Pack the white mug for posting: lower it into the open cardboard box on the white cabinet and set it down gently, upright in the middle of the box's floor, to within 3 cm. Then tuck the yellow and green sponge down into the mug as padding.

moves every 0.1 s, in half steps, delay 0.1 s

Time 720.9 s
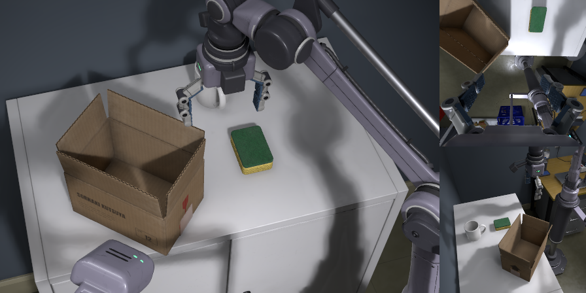C553 R508725430500600500596500529106

hold
R500508512
R500518532502500500500
R498530552
R497540566504500502500
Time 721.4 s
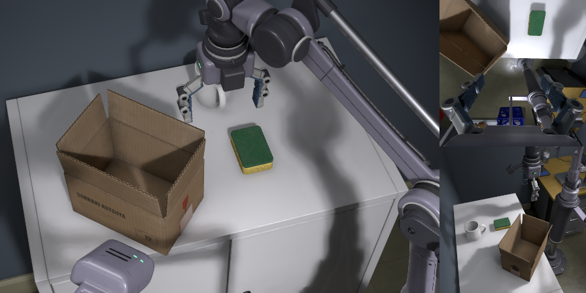C553 R508729437500600501596500529106

R497546576506500502500
R497550586506500502500
R497552590506500502500
R497552592506500502500
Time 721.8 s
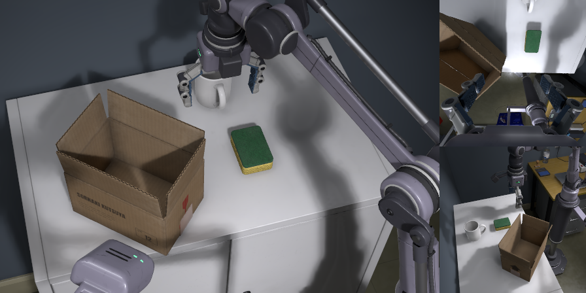C553 R507739453498600504596501529106

R497554594506500502500
R497554594506500502500
R497552592508500502500
R497552592508500502500
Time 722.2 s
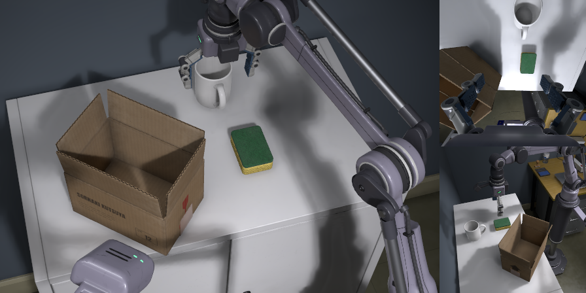C553 R506752476496599509596501529106

R497554590506500502500
R497554590506500502500
R495552586506500502500
R497550580504500502500
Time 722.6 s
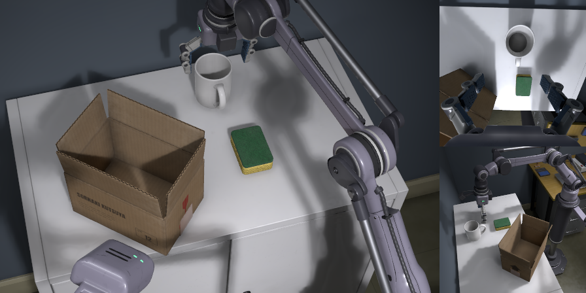C553 R506762494495599513596501529106

R497546568504500502500
R498542556
R498534534500500500500
R500526512498500498500
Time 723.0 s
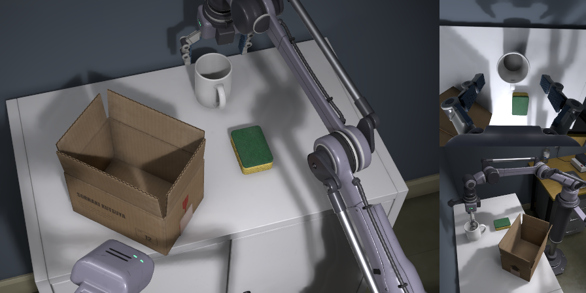C553 R505772507494599515596501529106

R500516502498500498500
hold
hold
R500502500
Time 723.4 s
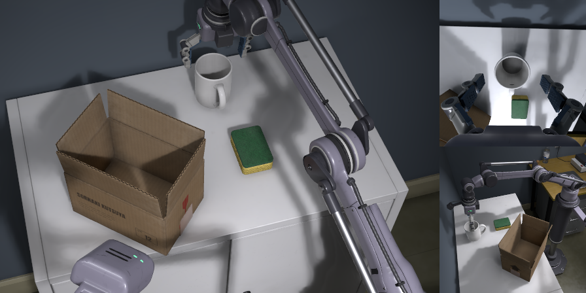C553 R505775508495599513596501530106

R500516496
R502528494
R500534498496500498500
R496534506492500496500
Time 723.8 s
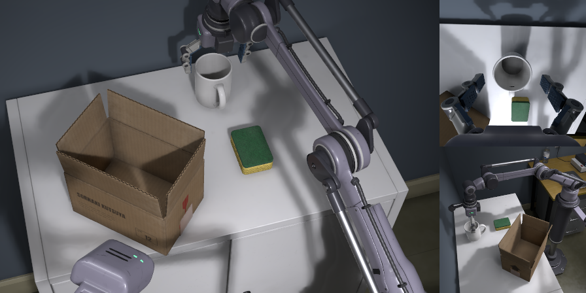C553 R505780507495599513596501529106

R496530504
R500526500
R500518500
R500508500
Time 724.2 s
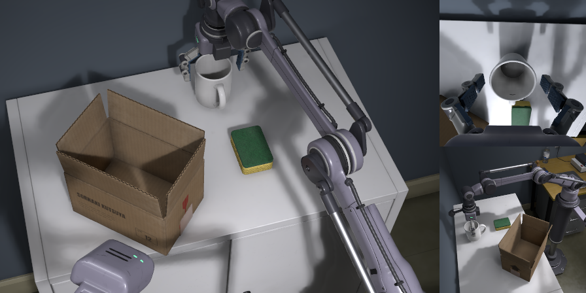C553 R505786508497599510596500530106

hold
hold
R500500500500500500460
hold
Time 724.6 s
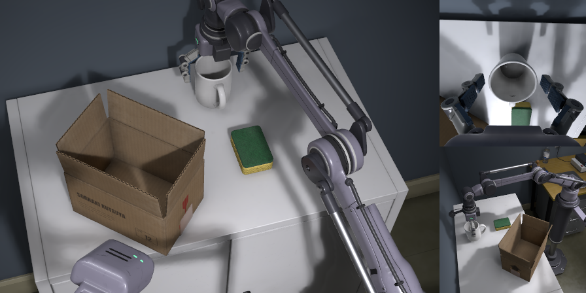C553 R505786508497599510596500529105

hold
hold
hold
R500496500
R500490500
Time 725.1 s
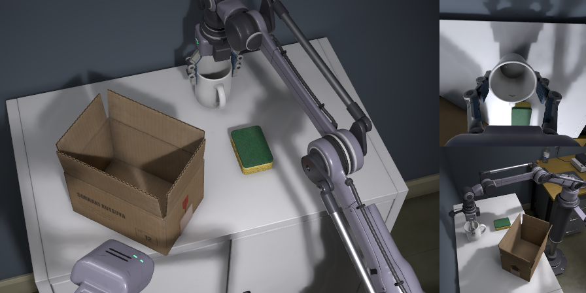C553 R505786508497599510596500529076

R500478500
R500466498
R500452484504500502500
R498440468506500504500
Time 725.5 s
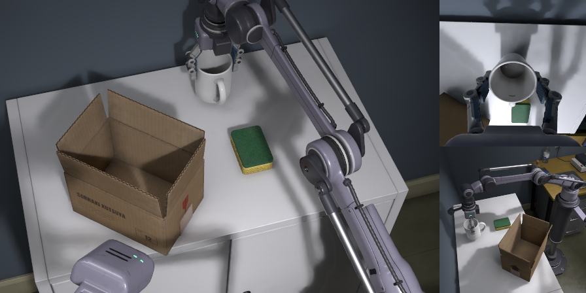C553 R505779507496599511596500529076

R492430456
R490422450502498502500
R486416444504496502500
R484414440502496502500
